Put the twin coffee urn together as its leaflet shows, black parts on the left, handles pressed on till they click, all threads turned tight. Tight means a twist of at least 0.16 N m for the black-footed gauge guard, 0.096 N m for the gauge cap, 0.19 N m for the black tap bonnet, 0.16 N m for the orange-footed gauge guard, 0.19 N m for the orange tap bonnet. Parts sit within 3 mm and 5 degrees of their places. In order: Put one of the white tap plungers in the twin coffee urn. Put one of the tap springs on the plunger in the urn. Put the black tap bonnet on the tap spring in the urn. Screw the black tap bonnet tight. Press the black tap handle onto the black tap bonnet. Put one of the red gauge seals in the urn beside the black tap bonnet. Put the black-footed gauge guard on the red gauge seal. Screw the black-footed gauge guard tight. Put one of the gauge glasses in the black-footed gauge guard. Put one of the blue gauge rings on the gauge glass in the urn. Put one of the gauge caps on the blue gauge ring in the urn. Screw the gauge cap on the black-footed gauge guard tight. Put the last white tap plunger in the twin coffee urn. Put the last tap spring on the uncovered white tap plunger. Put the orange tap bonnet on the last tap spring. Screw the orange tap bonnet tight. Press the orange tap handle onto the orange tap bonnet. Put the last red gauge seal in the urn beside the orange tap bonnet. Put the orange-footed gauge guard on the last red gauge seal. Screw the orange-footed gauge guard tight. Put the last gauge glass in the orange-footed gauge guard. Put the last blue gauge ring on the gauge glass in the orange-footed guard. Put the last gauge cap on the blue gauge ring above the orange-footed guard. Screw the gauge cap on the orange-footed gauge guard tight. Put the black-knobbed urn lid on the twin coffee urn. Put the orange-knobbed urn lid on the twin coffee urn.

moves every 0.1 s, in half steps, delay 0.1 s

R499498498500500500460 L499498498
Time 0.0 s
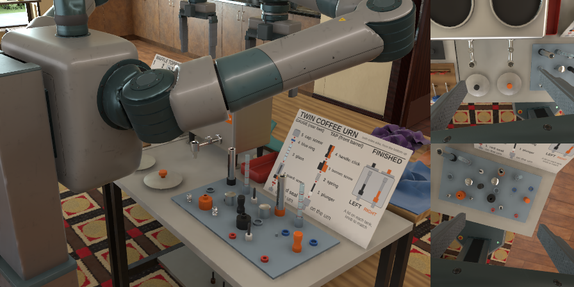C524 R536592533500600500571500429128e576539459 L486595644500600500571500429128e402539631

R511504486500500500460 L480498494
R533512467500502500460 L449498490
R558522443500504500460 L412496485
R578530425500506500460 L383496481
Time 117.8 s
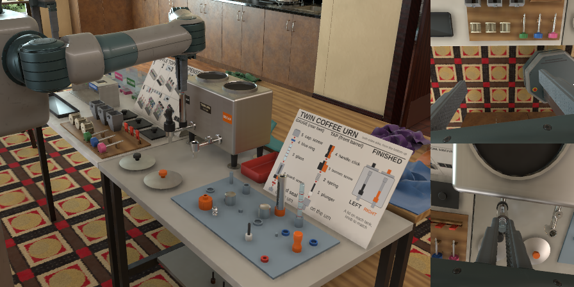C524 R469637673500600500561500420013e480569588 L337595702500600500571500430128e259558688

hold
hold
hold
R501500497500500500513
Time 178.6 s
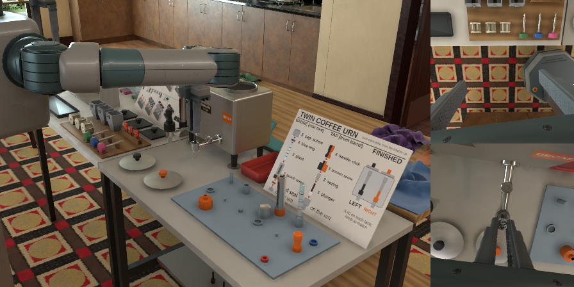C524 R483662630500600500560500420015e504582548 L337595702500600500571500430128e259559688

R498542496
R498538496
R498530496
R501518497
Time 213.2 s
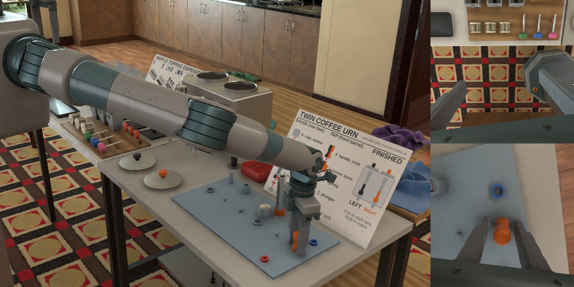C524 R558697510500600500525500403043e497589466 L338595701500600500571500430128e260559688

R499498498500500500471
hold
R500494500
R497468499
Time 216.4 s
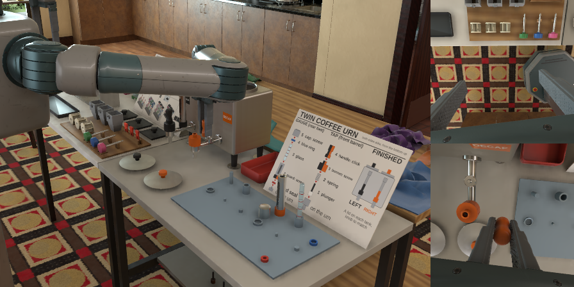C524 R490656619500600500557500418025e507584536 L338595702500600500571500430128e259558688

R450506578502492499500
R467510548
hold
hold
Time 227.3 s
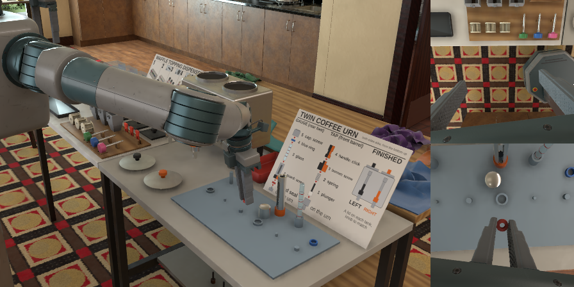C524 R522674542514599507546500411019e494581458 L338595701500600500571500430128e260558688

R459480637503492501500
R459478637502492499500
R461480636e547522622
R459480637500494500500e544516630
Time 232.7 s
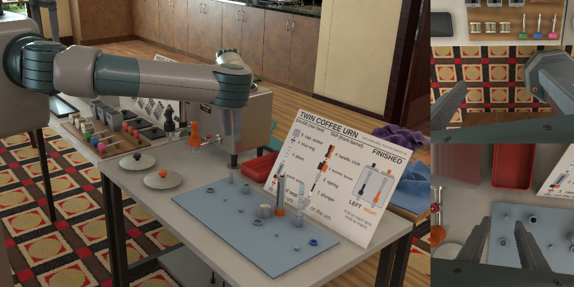C524 R519658604507600505556500417044e509585515 L337595702500600500571500430128e259559688

R577500379496506506500
R577500379496504506500
R577498379497504503500
R580498380497504503500
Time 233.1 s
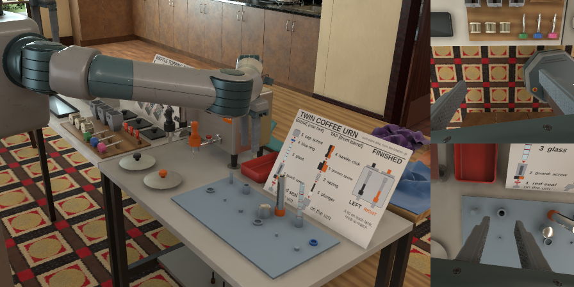C524 R532658584504600503554501416044e508584499 L338595702500600500571500430128e259559688

R580500380497504503500
R578504381497504503500e488490440
R572510388497504503500e488492449
R561516402495506504500e491498465
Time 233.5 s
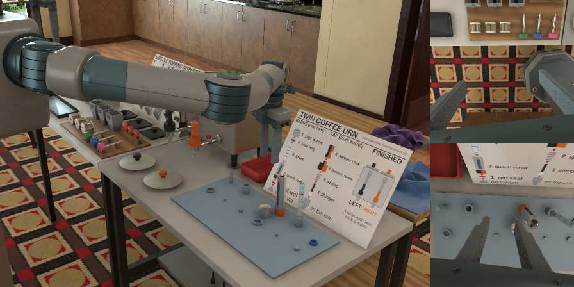C524 R546658564502600502552501415044e506582487 L338595701500600500571500430128e259558688

R542516428495506504500e494500481
R525510458
hold
hold
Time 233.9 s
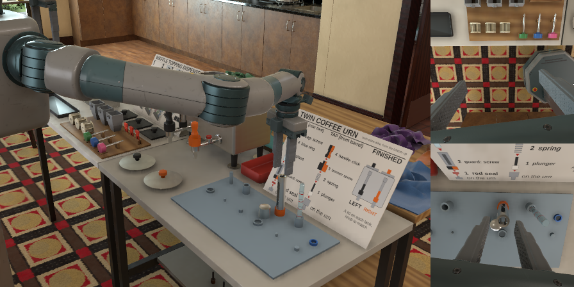C524 R552661555499600500550500413044e505582485 L338595701500600500571500430128e259558688

hold
R497498499
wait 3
R497498499
hold
R497498499
hold
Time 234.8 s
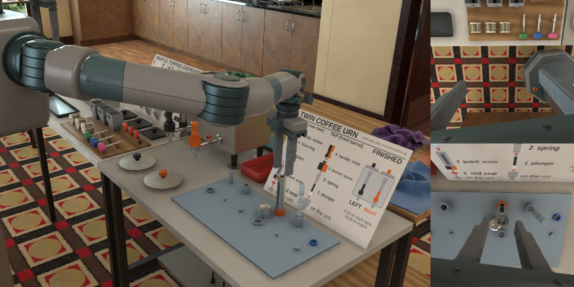C524 R551661555500600500550500413044e505582485 L338595701500600500571500430128e259558688

hold
R498520501
R498542501
R497556499
R497554499502500499500
R499544498
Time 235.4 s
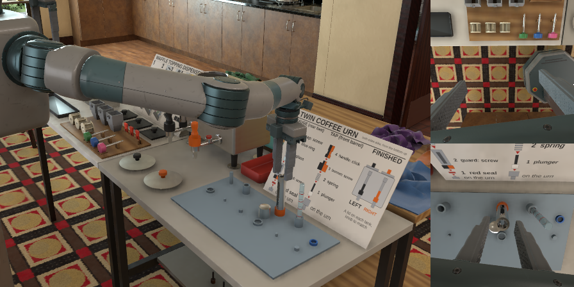C524 R551667556500600500550500413044e505585486 L338595701500600500571500430128e259558688

R499534498
R499520498
hold
hold
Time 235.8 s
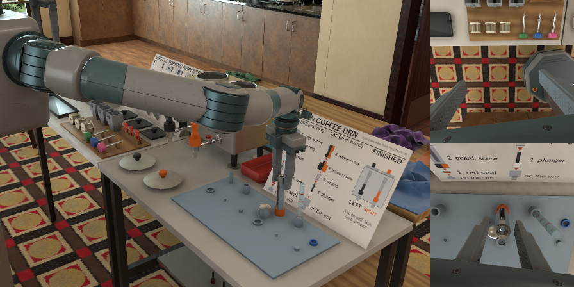C524 R551673556500600500550501413044e505587486 L338595701500600500571500430128e259558688

hold
R497498499500500500460
R497498499500500500460
R497498499500500500464
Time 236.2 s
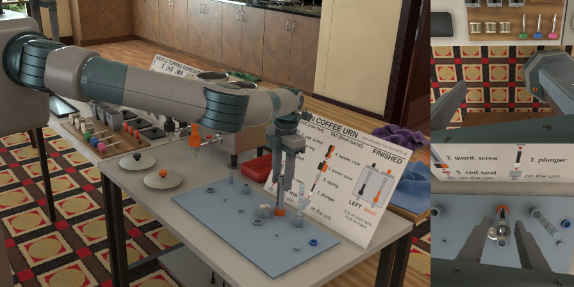C524 R551673556500600501550501413036e505587486 L338595701500600500571500430128e259558688

hold
R499482498
R499456498
R499420498500498500500
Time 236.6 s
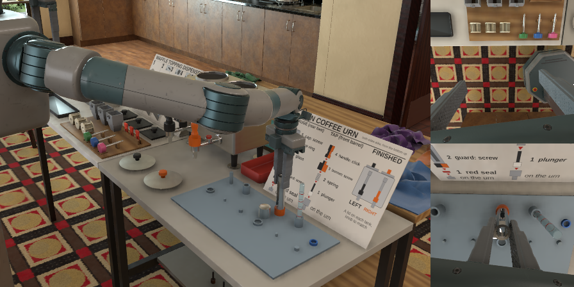C524 R551672556500600500550500413025e505587486 L338595701500600500571500430128e259558688

R497392499500496500500
R493376508500492500500
R483376521500486500500
R468394545500484500500
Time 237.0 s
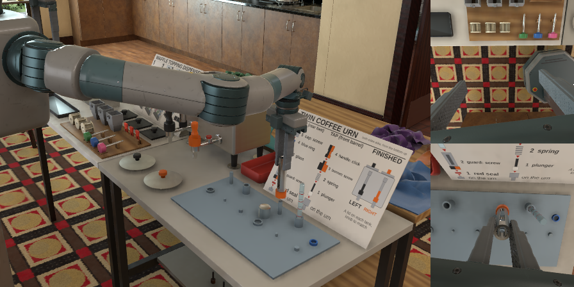C524 R551655556500600501552501415025e505582484 L338595701500600500571500430128e259558688

R449422572498482501500e514474544
R435452593498482501500e516480559
R427472606500484500500e516488570
R424482609500484500500
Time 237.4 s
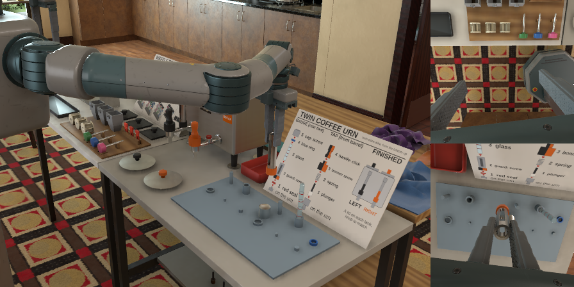C524 R543643568500600500561500421025e507577489 L338595701500600500571500430128e259558688

R423486610501484502500
R424488607501484502500
R424490609501486502500
R424490609500486500500
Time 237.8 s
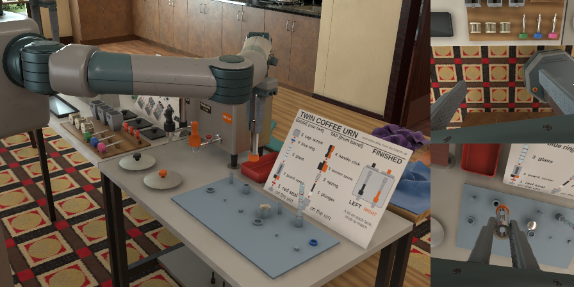C524 R530641587500600500568500426025e509576502 L338595702500600500571500430128e259558688

R423488612502484499500
R423488610502484499500
R423488610503484501500
R424488609501486502500
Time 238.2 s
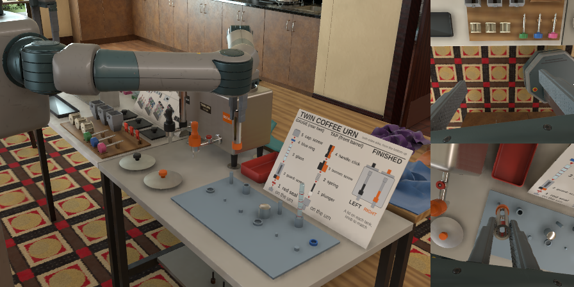C524 R518639606500600500574500433025e510576518 L338595702500600500571500430128e259558688

R424488609500484500500
R424488609502484499500
R424490609502486499500e473492615
R431496600502486499500e471494605
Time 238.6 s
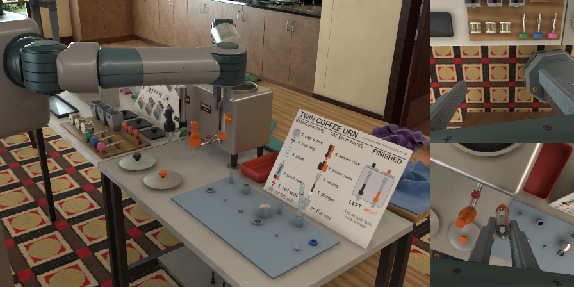C524 R503638627500600500580500440025e506576541 L338595702500600500571500430128e259558688

R440508585502486499500e472498592
R457514559502488499500e477508565
R477510530e486508537
R492504510
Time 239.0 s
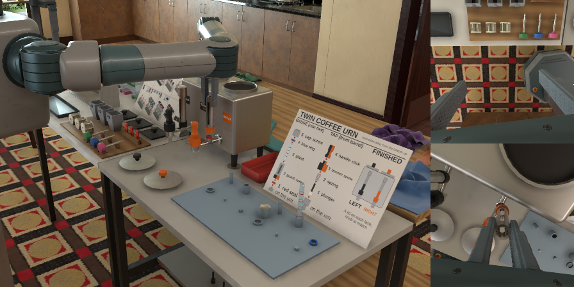C524 R495639639500600500584500446025e502576553 L337595702500600500571500430128e259558688

hold
hold
hold
hold
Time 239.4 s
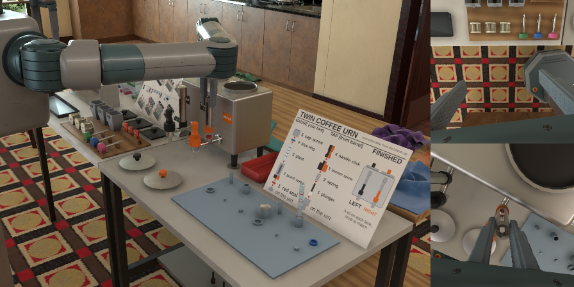C524 R495640639500600501584500446025e502576553 L338595702500600500571500430128e259558688

hold
hold
R502498495
hold
hold
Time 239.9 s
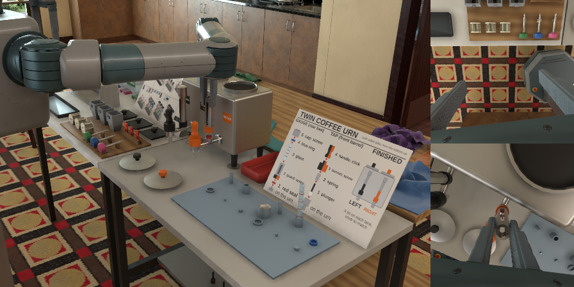C524 R495640639500600501584500446025e502576553 L337595702500600500571500430128e259558688

hold
R498506496
R498514496
R498522496
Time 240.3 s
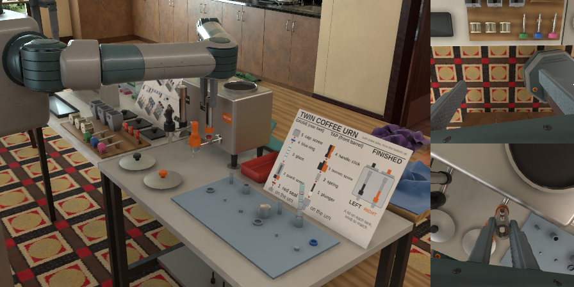C524 R495640639500600501584500446025e502576553 L337595702500600500571500430128e259558688

R499524498
R499522498
R499518498
R500514496500500500500
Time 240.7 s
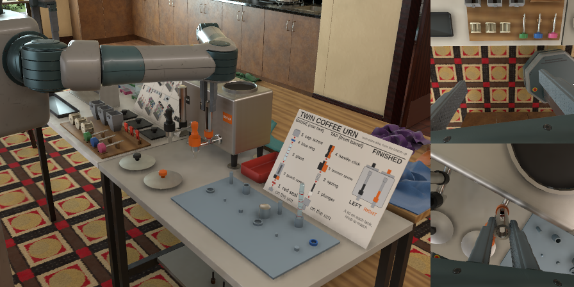C524 R495645639500600501584500446025e502579553 L338595702500600500571500430128e259558688

R500512496
hold
hold
hold
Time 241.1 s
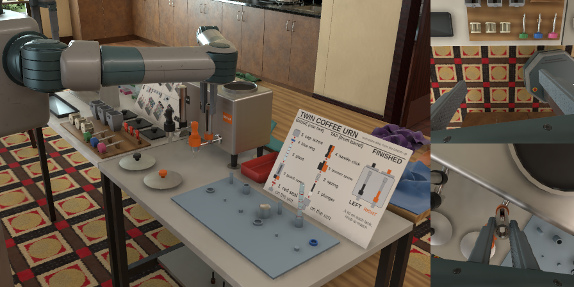C524 R495646639500600501584500446025e502580553 L337595702500600500571500430128e259558688

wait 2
R501500497500548500500
R501500497500596500500
R501500497500632500500
R501500497500642500500
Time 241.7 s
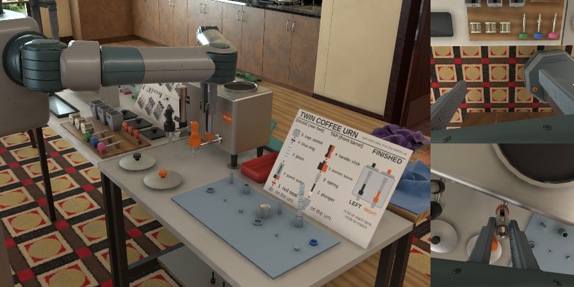C524 R495646639500600500563500422025e502580554 L337595702500600500571500430128e259558688

R501500497500646500500
R501500497500646500500
R501500497500648500500
R501500497500648500500
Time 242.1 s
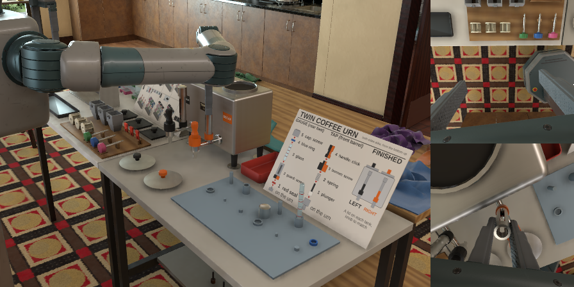C524 R495646639500600500495500400025e502581554 L337595702500600500571500430128e259558688

R500500496500648500500
R500500496500648500500e498506505
R500500496500648500500
R502500495500648500500
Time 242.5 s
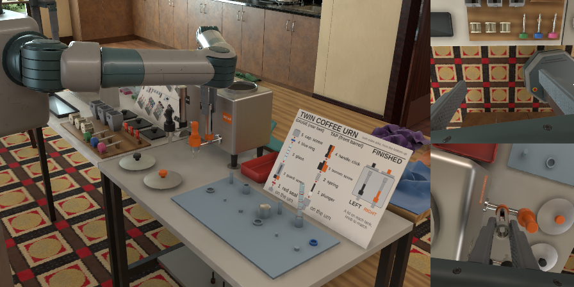C524 R495647639500600500415500447025e501583554 L337595702500600500571500430128e259558688

R502500495500648500500
R500500496500648500500
R500500496500648500500
R500500496500648500500
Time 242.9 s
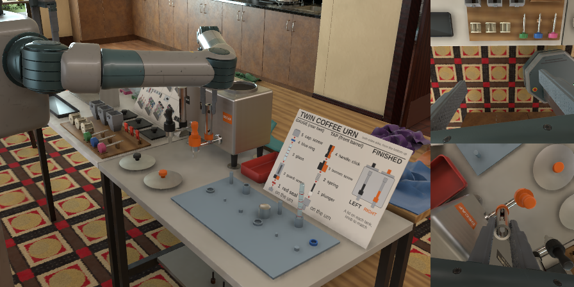C524 R495647639500600499402500519025e501584554 L337595702500600500571500430128e259558688

R500500496500648500500
R500500496500648500500
R500500496500648500500
R500500496500648500500e498508501
